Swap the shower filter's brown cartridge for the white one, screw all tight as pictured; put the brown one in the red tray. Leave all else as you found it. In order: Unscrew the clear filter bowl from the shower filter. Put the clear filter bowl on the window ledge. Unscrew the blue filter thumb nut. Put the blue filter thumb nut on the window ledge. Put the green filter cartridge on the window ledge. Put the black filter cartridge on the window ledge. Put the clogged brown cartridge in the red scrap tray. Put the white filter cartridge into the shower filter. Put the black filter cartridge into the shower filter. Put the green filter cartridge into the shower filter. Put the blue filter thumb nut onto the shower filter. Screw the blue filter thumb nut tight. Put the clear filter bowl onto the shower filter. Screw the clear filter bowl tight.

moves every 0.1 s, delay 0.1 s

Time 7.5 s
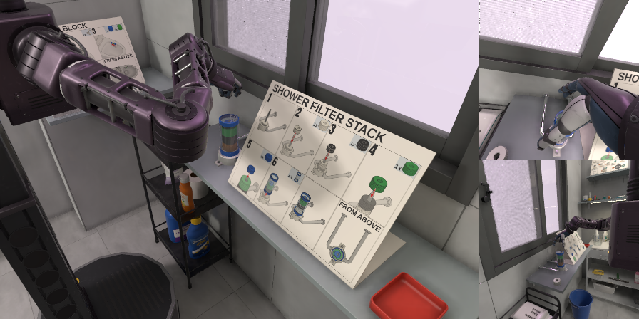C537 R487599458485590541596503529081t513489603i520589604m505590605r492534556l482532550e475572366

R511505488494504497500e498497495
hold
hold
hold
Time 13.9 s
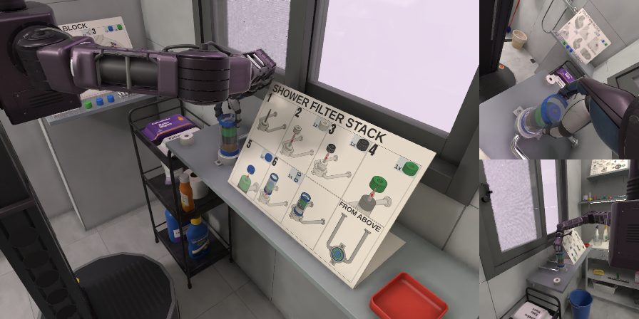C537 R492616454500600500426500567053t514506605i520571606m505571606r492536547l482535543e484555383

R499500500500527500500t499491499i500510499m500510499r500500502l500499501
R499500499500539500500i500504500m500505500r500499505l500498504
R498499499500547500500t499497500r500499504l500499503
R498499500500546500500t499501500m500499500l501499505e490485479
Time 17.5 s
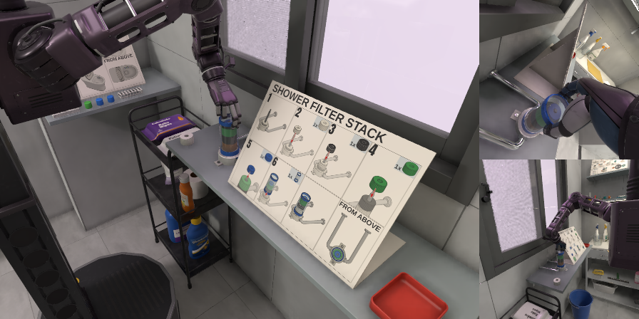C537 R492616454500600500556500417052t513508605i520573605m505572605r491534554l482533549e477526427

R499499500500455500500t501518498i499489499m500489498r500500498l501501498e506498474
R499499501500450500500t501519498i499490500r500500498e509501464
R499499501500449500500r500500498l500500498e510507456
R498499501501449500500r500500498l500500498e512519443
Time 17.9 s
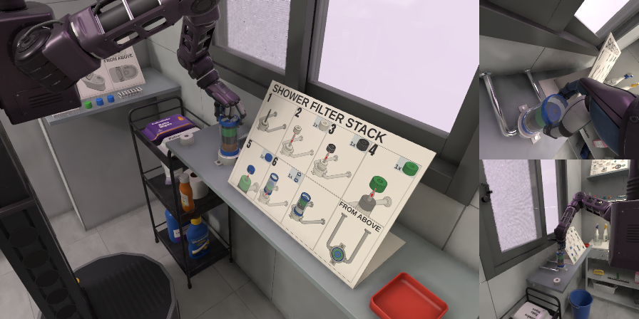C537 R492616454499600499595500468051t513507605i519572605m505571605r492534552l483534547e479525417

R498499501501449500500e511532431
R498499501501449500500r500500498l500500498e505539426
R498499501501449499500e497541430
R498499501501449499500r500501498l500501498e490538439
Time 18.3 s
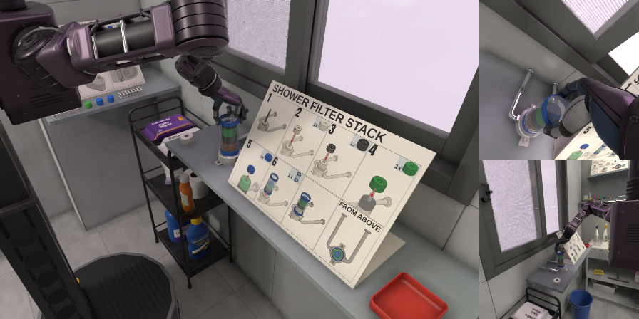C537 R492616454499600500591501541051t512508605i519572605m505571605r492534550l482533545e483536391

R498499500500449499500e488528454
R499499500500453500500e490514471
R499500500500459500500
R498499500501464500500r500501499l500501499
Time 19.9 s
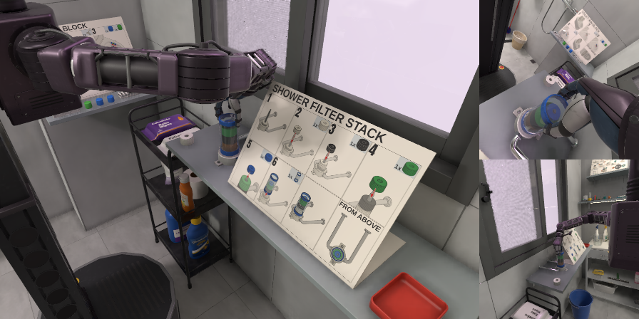C537 R492616454500600500426500567051t513507605i520571606m505571605r492535547l482535542e484555383

Rt500509500i500496500m500496500
Rt500499500i500501500m500501500r500499500
Rt500498500i500503500m500502500r500499500
R499499500500501500500t500496500i500505500m500504500
R499500500500509500500t500494500i500507500m500507500r500500501l500499502
R498500500500522500500i500504500r500499503l500498504
R498500500500535500500t500497500l500499503e491492475
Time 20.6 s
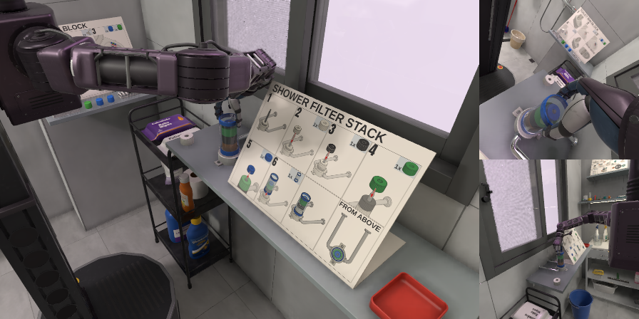C537 R492616455500600500429500571061t513503605i520577606m505575605r492535547l482535543e484555382

R499499500500545500500m500501500r500499506l501499505
R499499500500546499500t499500500
R498499500500542500500
R498499501500539501500r500500502e494499487
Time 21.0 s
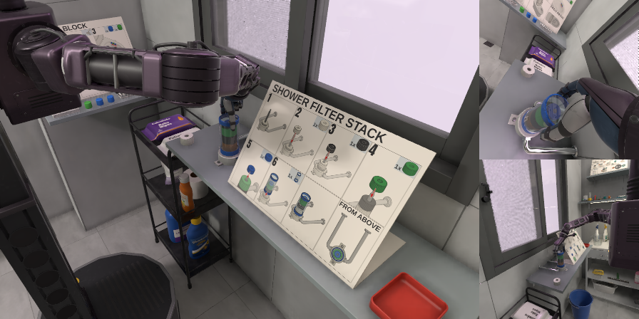C537 R492616454501600499480501598066t513499605i520578606m505579605r492534553l482533548e480551372

R498499501500539500500l500500501e496510490
R499500501500541500500e498516493
R500499500501544499500
R500499501501548499500
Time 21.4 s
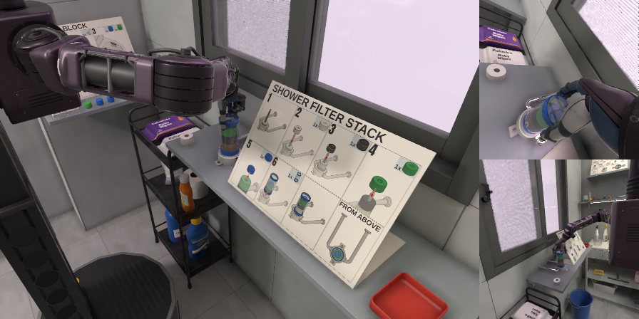C537 R491616454499600499536501593066t512499605i520578606m505579605r492534555l482533549e478554368

R500499502500551499500e512502526
R500500503500552500500
R499500503500549500500
R498500502499546500500e511450562
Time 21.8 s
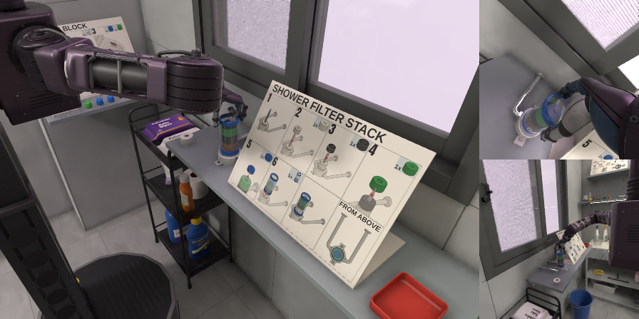C537 R492616454499600500588500547066t512499605i520578606m505579605r492534555l482533550e482556378

R499499500499543500500e503431568
R503497498498547499500e494440567
R501498498498550500500e488459564
R500498498498551500500e483467560
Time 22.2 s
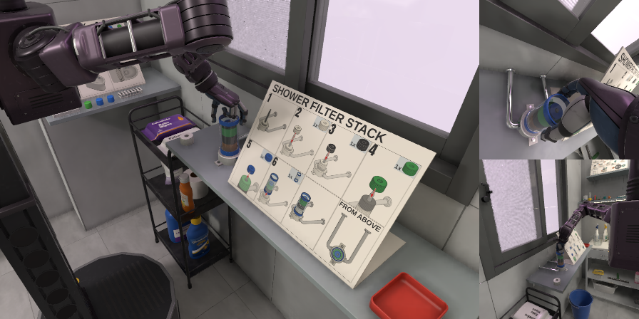C537 R491616455499600501599501483066t512499605i520578606m505579605r492534555l482533550e484536403

R500498499498552500500e481475554
R500498500499546499500e485486541
R499498501499538499500
R499499501500523500500
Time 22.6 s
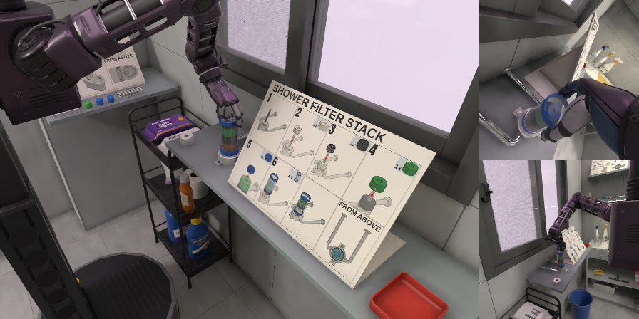C537 R492616454500600500564500423066t512499605i520578606m505579605r492534555l482533550e477526424

hold
R499499500
hold
hold
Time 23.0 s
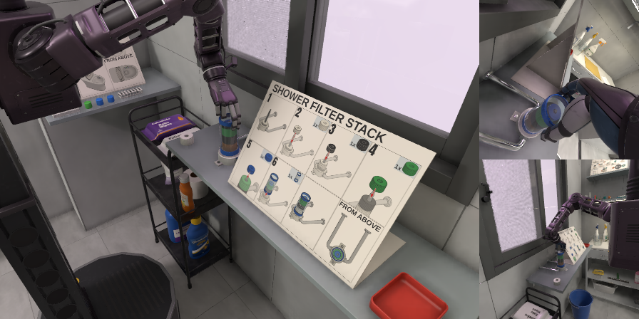C537 R492616454500600500547500412066t512499605i520578606m505579605r492534555l482533550e477527426

hold
Rt500504500i500496500m500495500
hold
Ri500496500m500495500
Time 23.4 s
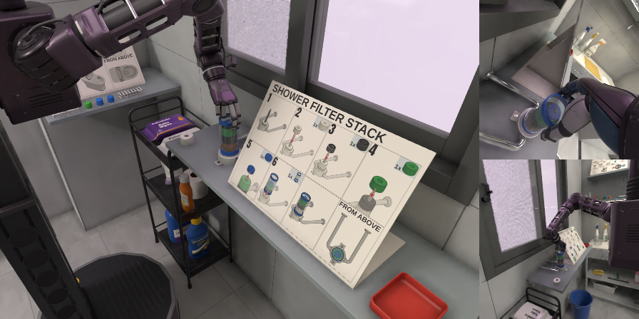C537 R492616454500600500547500412063t512501605i520576606m505576605r492534555l482533550e477527426

Rt500504500i500496500m500495500
R498499500500499500500t500504500i500496500m500495500
Ri500496500m501500500
R498499501500499500500t500504500i500501500m500501500
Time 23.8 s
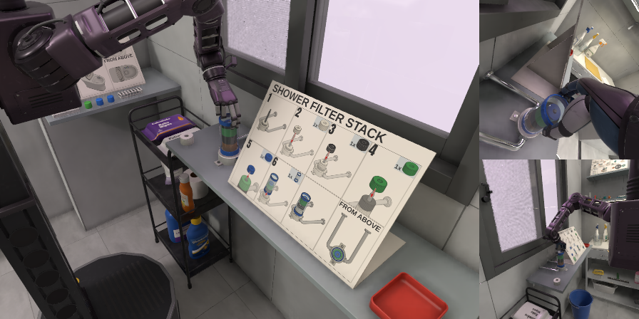C537 R492616454500600500548500412055t513505605i520573606m505572606r492534555l482533550e477526426

Rt500503500i500499500m500498500
Rt500510500i500495500m500493499r500500499l500500499e498497502
R499499500500497500500t501516499i499490500m500489498r500500497l500500498
R499499500500486500500t501517499i499490500m500489498
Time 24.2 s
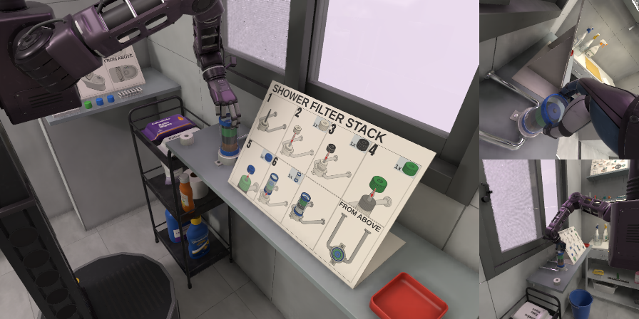C537 R492616454500600500549500413053t513507605i520573606m505573606r492534555l482533549e477526427

R499499500500473500500t501517498i499489499m500488498l501500498
R499499500500461499500t500517498i500490499r500500498l501501498e503495481
R499499500500453499500r500500498e507499470
R498499501500450500500t500518498i500492499m500490498r500500498l500500498e510504460
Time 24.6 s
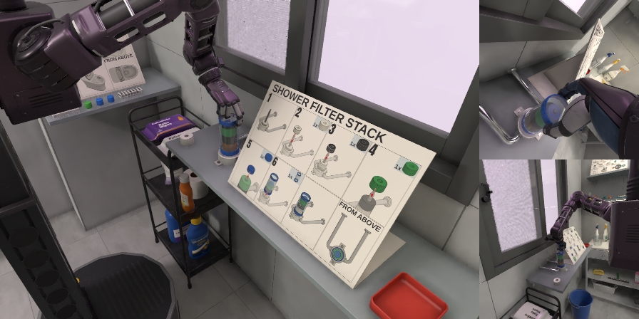C537 R492616454500600500581500442051t513507605i520571605m505571605r492534552l483534547e477524423

R498499501500449500500e510509453
R498499501500449499500r500500498l500500498e509513446
R498499501500449499500e507523437
R498499501500448500500e503534429
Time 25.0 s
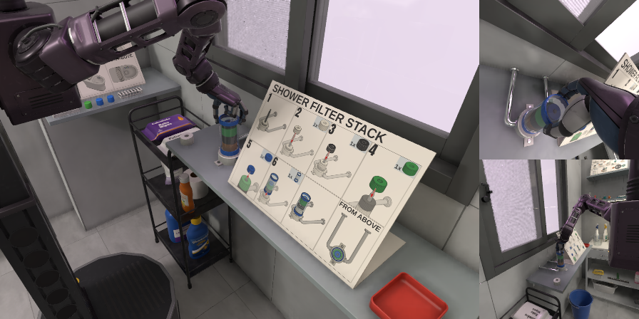C537 R492616454500600500599500513051t512508605i520571605m505572605r492534549l482534545e481527404

R498499500501450500500i499491500r499501499l500501499e497538432
R498499500501451500500e492535442
R498499500500453499500e490527458
R498499500500457499500
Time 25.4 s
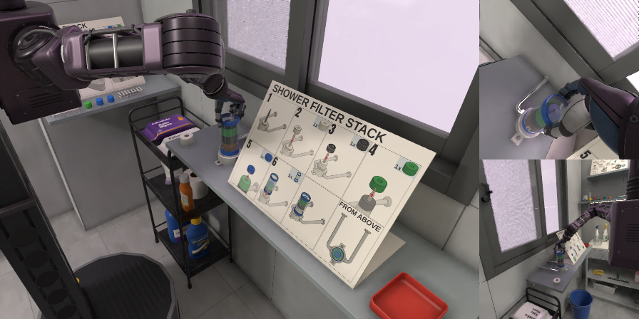C537 R492616454499600499566501575051t512508605i520571605m505572605r491534548l482535544e481541378

R498499500501463500500t502517498r500501499
R499499500501467500500e498496497
R499499501500469500500e500508496
R499499501500468500500e502518498
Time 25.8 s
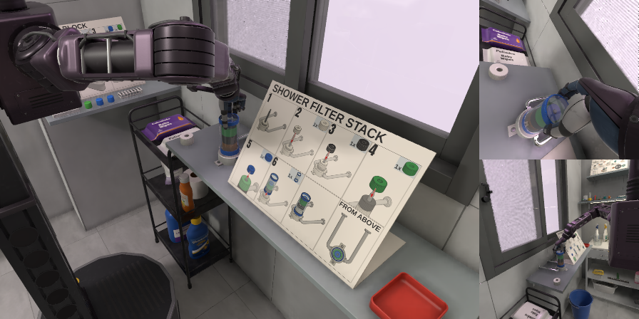C537 R492615454500600500519500598051t513507605i520571605m505571605r491535548l482535543e479542372

R499499500500466500500e503523500
R499499500501462500500
R498499500501456500500
R498499501501455500500
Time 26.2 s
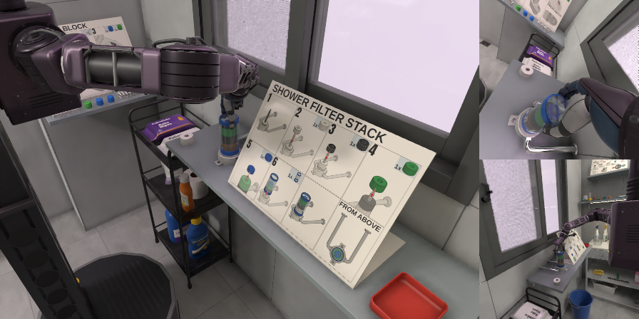C537 R492615454500600500468500595051t514507605i520571605m505571605r491535547l482535543e480550373

R498499501501459500500
R498498501500471500500
R498498500500486500500t499518498r500501499l500500499
R498499500
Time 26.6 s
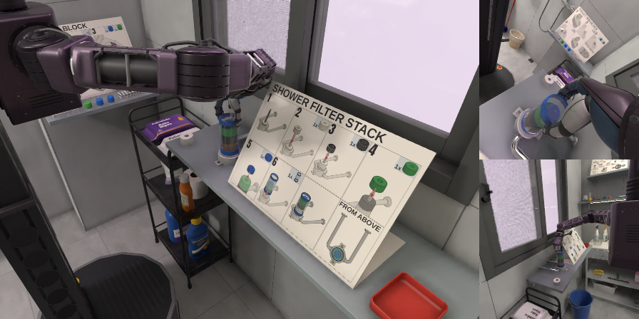C537 R492615454499600500426500568051t514507605i520571606m505571605r491535547l482535543e484554383

hold
R498499500500500499500
hold
hold
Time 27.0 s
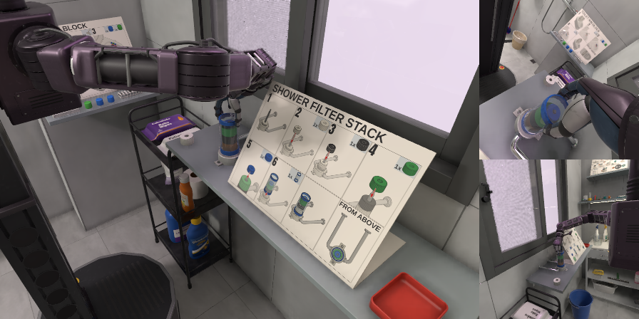C537 R492615454500600500426500567051t513507605i520571606m505571605r492536547l482535542e484554384

Rt499509500i500496500m500495500
Rt500499500i500499500m500499500
R498499500500501500500t500498500i500502500m500502500
R499499500500503500500t500496500i500504500m500504500
R499499500500514500500t500494500i500508500m500507500r500500501l500500501
R499499500500527500500i500506500r500497503l500499502
R499500500500539500500t500497500m501504500r500498505l501498505e490492473
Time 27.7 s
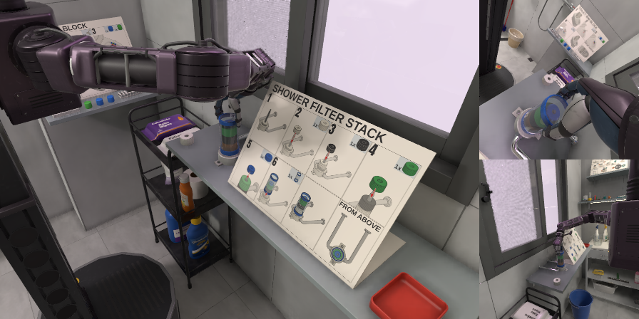C537 R492615454500600500432500573060t513502605i520575606m505575606r492536547l482535543e483554382

R498500500500546500500r500499503l500499503
R498499500500545500500t500501500r500500502l500499502
R498499501500541500500r500501503l500500501
R498499501500539500500e495502489
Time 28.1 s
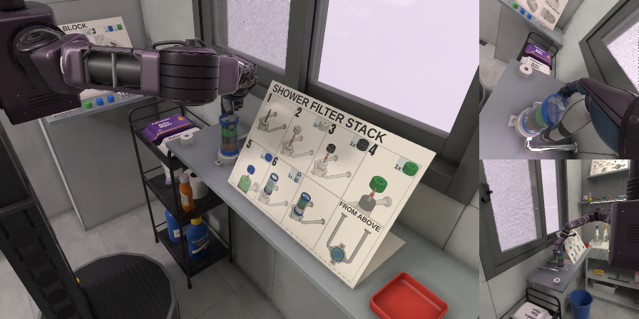C537 R492615454500600499486501599067t513499605i520579606m505579606r492534551l482533546e480550372

R498499501500540500500l501500501e496514489
R499500500501542500500r500500502l500500501
R500500501501545499500l500500501
R500499502500549499500l500500501
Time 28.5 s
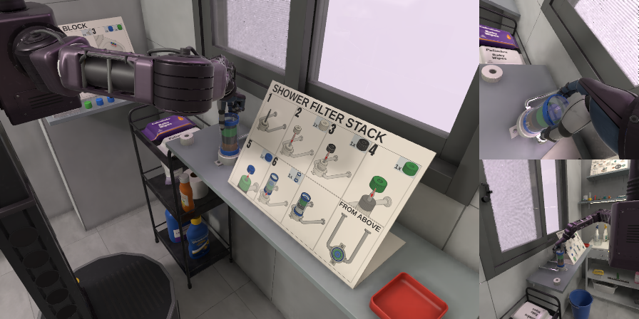C537 R491616454499600499542501591066t513500605i520579606m506579606r492535554l482533548e478553368

R500499502500552499500r500499501l500500501e513503531
R500499502500552500500l500500501e515492540
R499500502500548500500l500500501e514468551
R499501502499544500500l501500501e508448562
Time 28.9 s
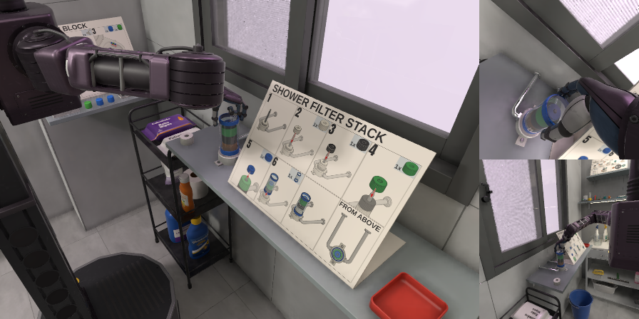C537 R491615454499600501592501540066t513500605i520579606m506579606r492534555l482533549e483554380

R501499500498544499500e499445565
R501497498498548499500e491452566
R500498498498551500500e487465561
R500498499499553500500e486477552
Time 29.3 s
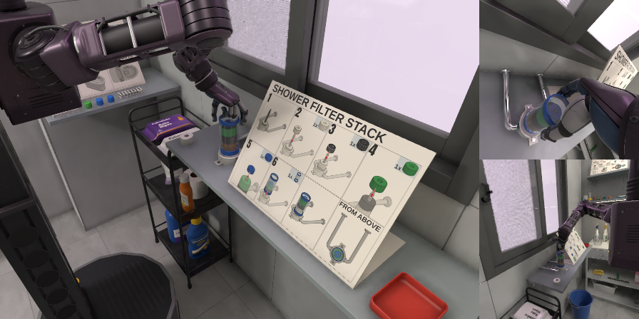C537 R491616455500600501597501476066t513500605i520579606m506579606r492534556l482533550e483534406

R500498500499550500500e488487541
R499499501499543500500e490493531
R499499501499531500500e493497521
R499499501500517500500
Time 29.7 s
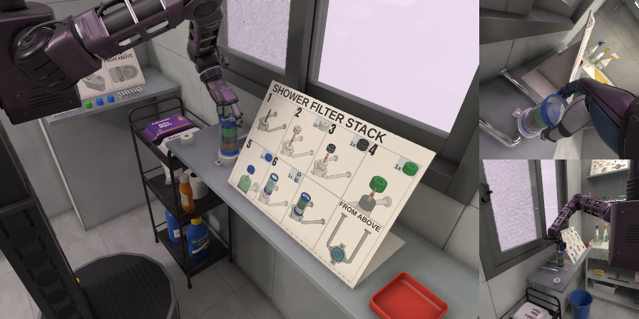C537 R492615454500600500559500419066t513500605i520579606m506579606r492534556l482533550e479527423

hold
hold
hold
hold
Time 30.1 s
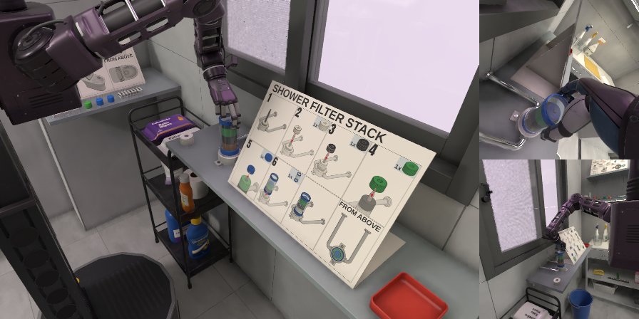C537 R492615454500600501546501411066t513500605i520579606m506579606r492534556l482533550e478527425

R499499500t499503500i500498500m500497500e498497502
R499499500500499500500t499504500i500496500m500495500e497495504
Rt500504500e497495504
R498499500500499500500t500504500i500496500m500495500
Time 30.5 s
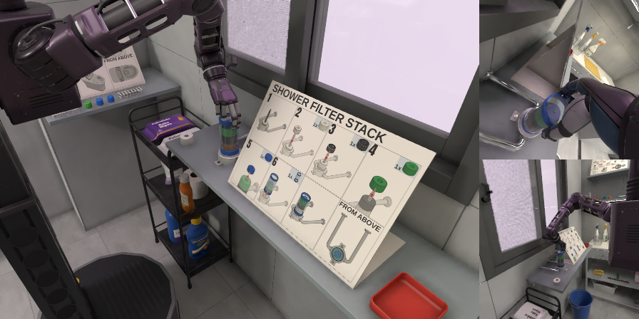C537 R492615454500600500547501412060t512503605i520576606m506576606r492534556l482533550e477526426

Rt500504500i500496500m500495500
Rt500504500i500496500m500495500
R499499500500499500500t500504500i500496500m500501500
R498499500500497500500t500503500i500499500m500498499
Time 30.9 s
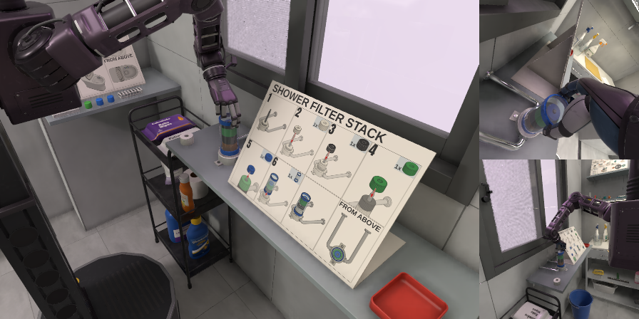C537 R492615454500600500548501412054t513506605i520572606m506572606r492534556l482533550e477526427

R498499500500486499500t500510500i500497500m500495499r500500498l500500499
R499499500500473499500t500517499i499493500m500490499l500500498
R499499500500460500500t500519498i499492499r500500497e503496481
R499499500500453500500t500519498i499491500m500490499l501500498e507500470
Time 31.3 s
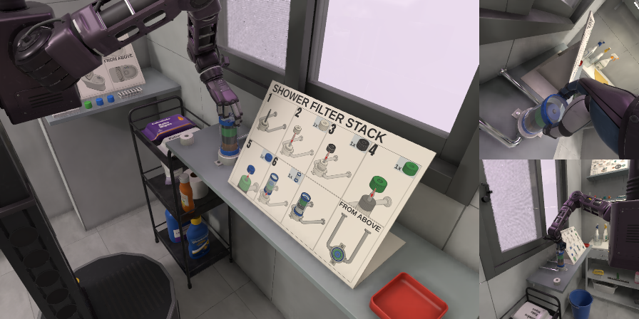C537 R492615454500600500570500428052t513507605i520572606m505572605r492534554l482533548e477524425

R499499500500450500500m500490498r500500498l501500498e510504460
R499499500500449500500r500500498e511510452
R498499501500449500500i500492499r500500498l500500498e512522440
R498499501500449500500e509534429
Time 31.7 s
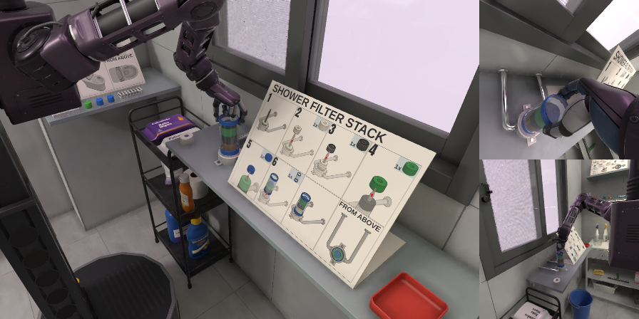C537 R492615454499600500600501493051t513507605i520571606m505571605r492534552l483533546e480525410

R498499500501448500500r500500498l500500498e502541426
R498499500501449500500e495541432
R498499500501451499500e490535445
R499499500501453500500r500501498l500501499e488528458
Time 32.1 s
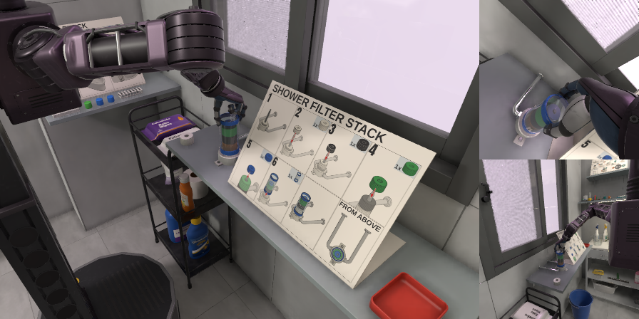C537 R492615454499600499578501562051t512508605i520572605m505572605r492533550l482533544e482540382

R499499500501457500500
R499499500501462500500
R499499501500465500500e499497499
R499499501500466500500e501505501
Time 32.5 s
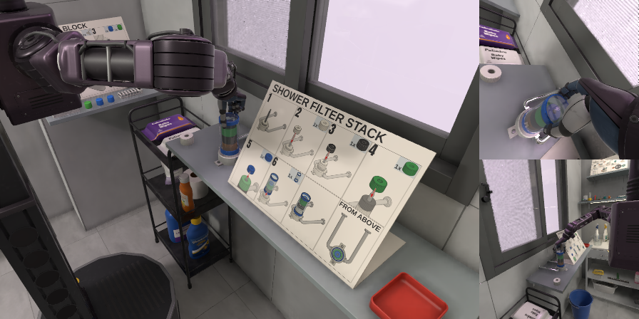C537 R492615454500600499529501596051t512508605i520572605m505572605r492534548l482534543e478546370

R499499501500465500500i499491500r499501499l500501499e502515500
R499499500501464500500
R499499501501458500500
R498499501500452500500
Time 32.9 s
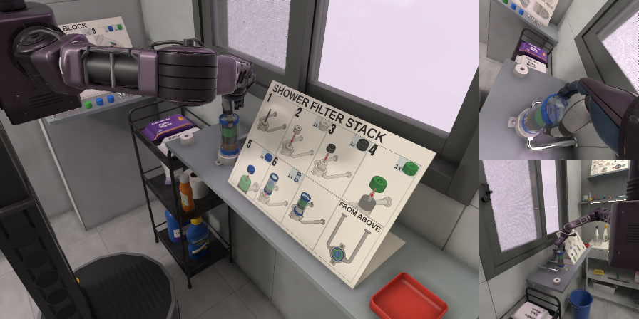C537 R492615454500600500479500598051t513508605i520572605m505572605r491535547l482535543e479550372

R498499501500456500500
R498499501501463500500
R498499501501477500500
hold
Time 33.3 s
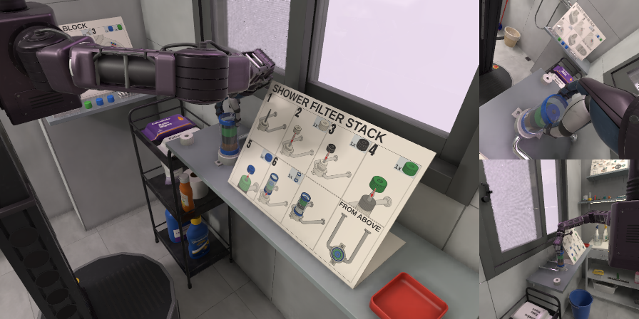C537 R492615454500600501428499570051t513507605i520571605m505571605r491535547l482535543e483554381

hold
hold
Rt499511499i500496500m500495499
Rt500501500i500499500m500499500
R498499500499501500500t500498500i500502500m500502500
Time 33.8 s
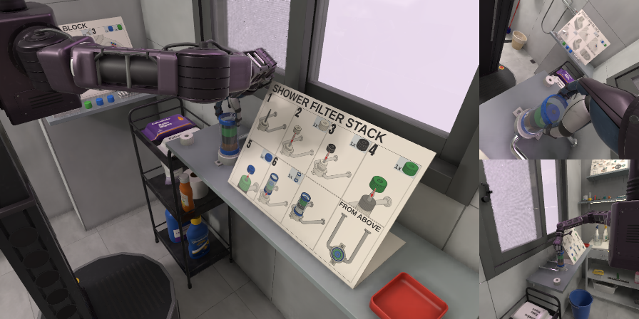C537 R492615454500600501426499567052t513507605i520571606m505571605r491535547l482535543e484555383

R498499500499503500500t500496500i500504500m500504500
R499499500500514500500t500494500i500507500m500507500r500500501l500500501
R499500500500527500500r500499503l500499503
R499500499500539499500t500497500l500498505
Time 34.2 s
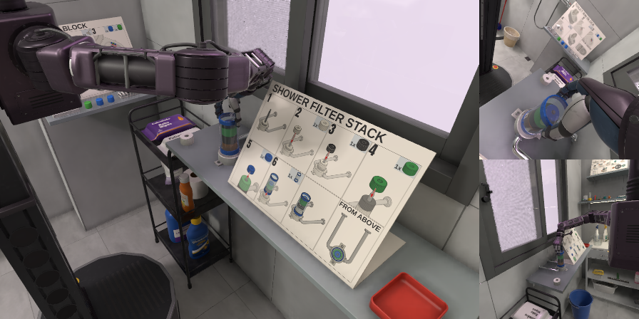C537 R492615455500600500436500577063t513501605i520577606m505576605r491535548l482535543e483554381

R499499500500546499500r500499506l500499503e489491473
R498499500500546500500
R498499501501543500500l501500501
R498500501501540500500r500500502
